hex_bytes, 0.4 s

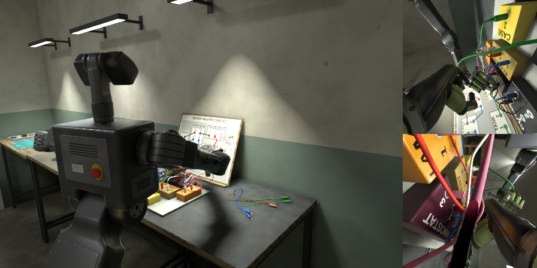R -174 490 1319, -58 61 54, -73 -11 -67, 1, tips 18 33 107, 19 53 110, 7 45 63, -10 43 56, -22 42 51. L -230 403 1281, 70 45 56, -67 13 73, 12, tips 18 -28 107, 17 -66 108, 6 -43 74, -10 -40 66, -22 -39 59. Base. Camera 564, -1 21 98, 100 4 0

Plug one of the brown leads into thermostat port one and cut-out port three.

83A83E78D800800800FFF800800800800800800800800800800800800800800800800800800800800800DFD800800800800800800800800800800800800800800800800800800
